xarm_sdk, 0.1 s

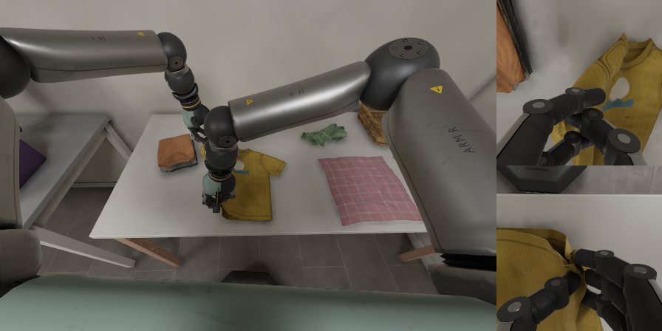R 386 115 94, -2 16 -99, -14 98 17, 0, tips 0 -7 142, 23 5 145, 0 11 146, -23 5 145. L 608 180 151, 3 -14 -99, 13 -98 14, 0, tips 0 -6 142, 23 14 138, 0 -19 152, -23 15 139. Base. Camera 130 5 612, 61 3 -79, 4 -100 0
right.set_servo_cartesian([385.7, 114.5, 93.8, 170.5, 0.0, -172.1])
right.set_gripper_position(1)
right.move_thumb(0.0, -7.1, 142.4)
right.move_index(23.0, 5.3, 145.0)
right.move_middle(0.0, 10.8, 146.4)
right.move_ring(-23.0, 4.8, 144.8)
left.set_servo_cartesian([608.2, 180.4, 151.1, 171.7, -0.4, 7.6])
left.set_gripper_position(0)
left.move_thumb(0.0, -6.4, 141.5)
left.move_index(23.0, 14.1, 138.4)
left.move_middle(0.0, -18.8, 152.2)
left.move_ring(-23.0, 14.6, 138.8)
base.move(0.0, 0.0, 0.0)

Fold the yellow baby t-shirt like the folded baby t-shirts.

right.set_servo_cartesian([384.5, 121.9, 112.2, 168.0, 0.2, -172.0])
right.set_gripper_position(0)
right.move_thumb(0.0, -2.3, 140.3)
right.move_index(23.0, 4.8, 144.8)
right.move_middle(0.0, 4.6, 144.3)
right.move_ring(-23.0, 5.1, 144.7)
left.set_servo_cartesian([608.5, 181.4, 180.4, 169.7, -0.1, 7.6])
left.move_thumb(0.0, -27.0, 124.5)
left.move_index(23.0, 14.0, 138.3)
left.move_middle(0.0, 17.8, 135.5)
left.move_ring(-23.0, 14.7, 138.8)
base.move(0.2, 0.1, 0.0)
